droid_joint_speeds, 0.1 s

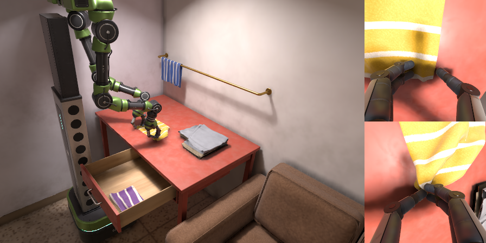R joints 7 -14 91 -1 -98 -7, 357 -250 815, 32 2 -95, 95 -2 32, 0, tips 0 -5 142, 12 6 144, -12 9 145. L joints -36 8 63 27 -100 42, 341 -25 798, 1 0 -100, -99 -15 -1, 44, tips 0 31 146, 12 -30 146, -12 -30 147. Torso joints 792. Base. Camera -394 -1556 1747, 53 70 -47, 81 -58 4

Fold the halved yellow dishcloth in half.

[0.00, 0.01, -0.01, 0.00, 0.00, 0.00, 1.00, 0.000, 0.000, 0.000, 0.000, 0.000, 0.000, 0.000, 0.000, 0.000, 0.00, 0.01, -0.01, 0.00, 0.00, 0.00, 0.65, 0.000, 0.000, 0.000, 0.000, 0.000, 0.000, 0.000, 0.000, 0.000, 0.000, 0.000, 0.000, 0.00]
